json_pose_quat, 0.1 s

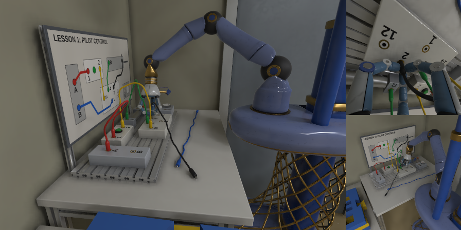R 593 -16 76, 0 25 -97, 0 97 25, 11, tips 0 -16 133, 11 5 131, -11 5 132. Base. Camera 375 848 378, 12 -94 -32, -99 -12 -1
{"arm": {"position": [0.593, -0.016, 0.076], "rotation": [0.000, -0.001, 0.992, 0.127], "gripper": 0.011, "thumb": [0.000, -0.016, 0.133], "index": [0.011, 0.005, 0.131], "middle": [-0.011, 0.005, 0.132]}, "base": [0.000, 0.000, 0.000]}

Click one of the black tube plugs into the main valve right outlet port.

{"arm": {"position": [0.593, -0.016, 0.075], "gripper": 0.014, "thumb": [0.000, -0.017, 0.133], "index": [0.012, 0.006, 0.131], "middle": [-0.012, 0.006, 0.131]}}
